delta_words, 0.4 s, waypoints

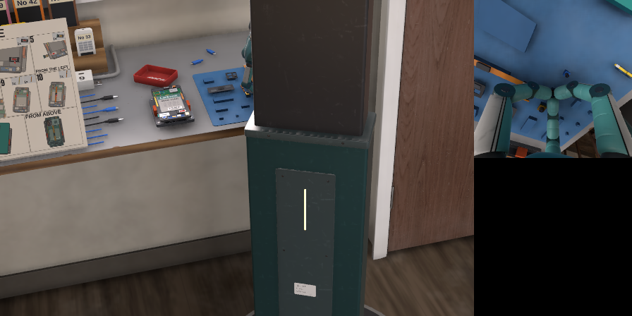R 20 971 1769, 0 100 0, 24 0 -97, 7, tips 0 -11 136, 10 6 137, -10 6 137. Base. Camera 979, -3 55 83, 100 5 0

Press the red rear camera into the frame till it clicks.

R up 11 close 7t500503498i495497496m505497496 B500500500
